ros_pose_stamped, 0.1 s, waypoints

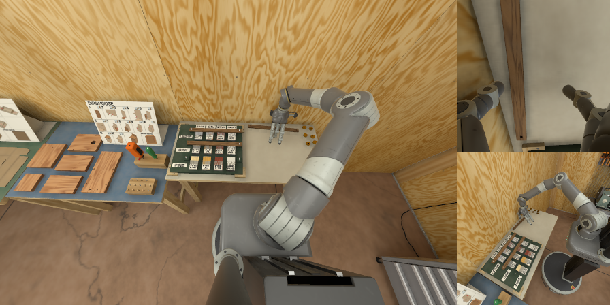R 683 -154 48, 0 0 -100, -99 16 0, 100, tips 0 -62 176, 30 124 157, 0 61 178, -30 124 157. Base. Camera 7 157 879, 50 1 -87, 1 -100 0
pose: {position: {x: 0.6834, y: -0.1539, z: 0.0482}, orientation: {x: -0.649, y: 0.761, z: 0.000, w: 0.001}}
gripper: {position: 0.0998}
thumb: {thumb_x: 0.0000, thumb_y: -0.0622, thumb_z: 0.1756}
index: {index_x: 0.0303, index_y: 0.1244, index_z: 0.1569}
middle: {middle_x: 0.0000, middle_y: 0.0609, middle_z: 0.1783}
ring: {ring_x: -0.0303, ring_y: 0.1244, ring_z: 0.1568}
base: {forward: 0.0000, left: 0.0000, turn_left: 0.000}

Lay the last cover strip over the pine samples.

pose: {position: {x: 0.6840, y: -0.1533, z: 0.0460}, orientation: {x: -0.650, y: 0.760, z: 0.000, w: -0.001}}
gripper: {position: 0.1004}
thumb: {thumb_x: 0.0000, thumb_y: -0.0627, thumb_z: 0.1755}
index: {index_x: 0.0303, index_y: 0.1235, index_z: 0.1582}
middle: {middle_x: 0.0000, middle_y: 0.0609, middle_z: 0.1776}
ring: {ring_x: -0.0303, ring_y: 0.1235, ring_z: 0.1579}
base: {forward: 0.0000, left: 0.0000, turn_left: -0.001}
